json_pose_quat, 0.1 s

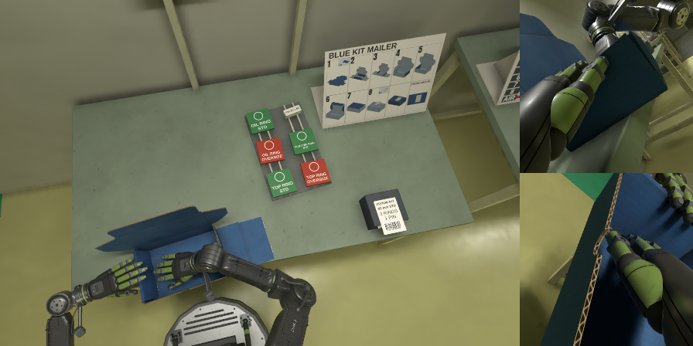R 358 -43 795, 2 -2 -100, 6 100 -2, 31, tips 55 104 74, 27 144 97, 1 156 98, -17 145 98, -40 123 85. L 366 133 800, 14 -69 -71, -11 70 -71, 30, tips 56 -104 75, 26 -145 95, 4 -152 103, -17 -144 98, -40 -123 85. Base. Camera 252 -264 1945, 33 -7 -94, -21 -98 0
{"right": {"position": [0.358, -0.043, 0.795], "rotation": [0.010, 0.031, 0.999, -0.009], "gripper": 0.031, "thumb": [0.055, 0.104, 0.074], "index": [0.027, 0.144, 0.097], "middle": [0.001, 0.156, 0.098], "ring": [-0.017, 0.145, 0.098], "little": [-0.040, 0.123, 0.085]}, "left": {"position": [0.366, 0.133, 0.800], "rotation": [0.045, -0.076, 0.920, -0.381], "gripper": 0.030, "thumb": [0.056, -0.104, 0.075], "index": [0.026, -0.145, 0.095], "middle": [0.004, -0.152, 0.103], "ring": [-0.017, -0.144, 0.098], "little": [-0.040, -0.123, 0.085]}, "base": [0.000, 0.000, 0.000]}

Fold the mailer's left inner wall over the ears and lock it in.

{"right": {"position": [0.354, -0.036, 0.784], "rotation": [-0.003, 0.013, 0.998, -0.058], "gripper": 0.030, "thumb": [0.056, 0.104, 0.074], "index": [0.027, 0.143, 0.096], "middle": [0.012, 0.153, 0.102], "ring": [-0.017, 0.145, 0.097], "little": [-0.040, 0.122, 0.085]}, "left": {"position": [0.365, 0.133, 0.794], "rotation": [0.038, -0.079, 0.930, -0.356], "gripper": 0.013, "thumb": [0.056, -0.104, 0.074], "index": [0.022, -0.123, 0.114], "middle": [0.004, -0.151, 0.105], "ring": [-0.017, -0.139, 0.104]}}
